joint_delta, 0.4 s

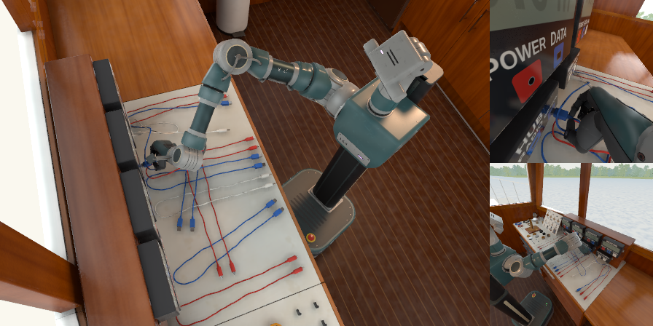R joints -61 141 31 87 -104 76 -15, 613 -403 879, 41 -16 -90, -35 -94 1, 0, tips 17 35 107, 19 53 109, 6 43 74, -10 40 66, -22 39 60. Torso joints 605. Base. Camera 810 166 1985, -36 -30 -89, -75 65 8

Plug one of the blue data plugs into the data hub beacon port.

R479520507459514504510500t503519488i504482486m500500496r500500496l501500497 B500500500
